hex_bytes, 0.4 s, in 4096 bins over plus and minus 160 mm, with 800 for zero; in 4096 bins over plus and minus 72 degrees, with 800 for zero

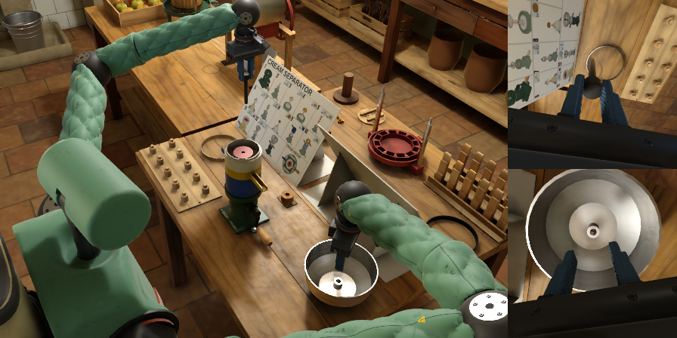R 229 985 803, 0 100 0, -46 0 -89, 44. L -25 791 1390, 0 100 -1, -86 -1 -50, 22. Base. Camera 1112, 0 65 76, 100 0 0

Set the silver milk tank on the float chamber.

7F481384480080080099F800800800800800800FFC800800800
